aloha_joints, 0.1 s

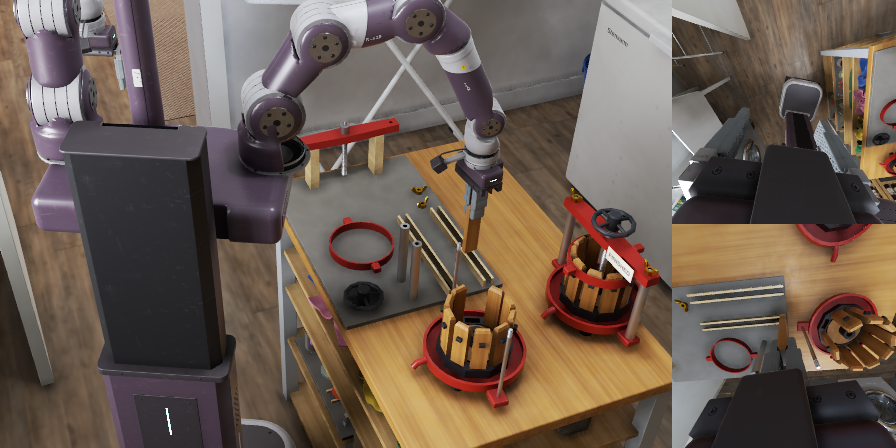R joints 76 33 35 86 1 26 -17, 162 -575 240, 1 -1 -100, -86 -51 0, 11. L joints 8 8 15 125 0 32 -8, 346 225 386, 0 0 -100, 0 -100 0, 94. Torso joints 906. Base. Camera -1302 -405 1408, 77 6 -64, 8 -100 1
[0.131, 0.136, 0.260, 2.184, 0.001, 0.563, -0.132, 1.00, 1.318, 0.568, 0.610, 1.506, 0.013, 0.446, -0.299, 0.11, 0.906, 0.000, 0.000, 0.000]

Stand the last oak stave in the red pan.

[0.131, 0.136, 0.260, 2.185, 0.001, 0.562, -0.132, 1.00, 1.401, 0.553, 0.615, 1.522, 0.009, 0.443, -0.212, 0.00, 0.906, 0.000, 0.000, 0.000]
